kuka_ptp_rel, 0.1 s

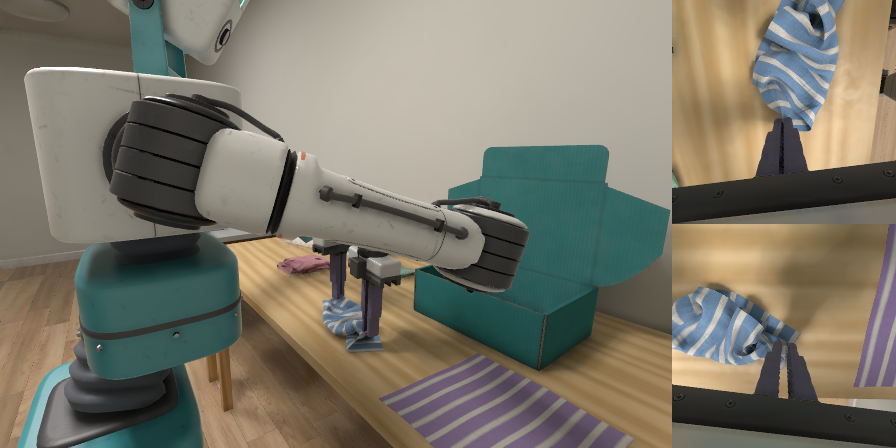R joints 71 20 -85 99 -107 89 84, 417 -33 46, 0 3 -100, -11 -99 -3, 10. L joints 77 37 -89 99 -102 85 -20, 457 155 49, 0 0 -100, -99 -13 0, 2. Torso joints 373. Base. Camera 3 -558 405, 52 83 -20, 85 -53 0

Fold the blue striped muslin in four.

R: PTP_REL {A1 0.13, A2 0.13, A3 0.17, A4 1.55, A5 0.18, A6 0.58, A7 1.32}
R: GRIP(5.0)
L: GRIP(5.3)
